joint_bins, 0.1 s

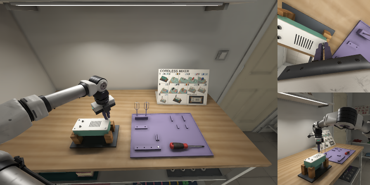R joints -64 110 93 112 72 80 -72, 694 62 154, 0 0 -100, 45 -89 0, 7. Torso joints 676. Base. Camera 254 -21 632, 78 -19 -60, -24 -97 0

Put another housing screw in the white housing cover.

128 127 129 127 127 129 129 0 128 128 128 128
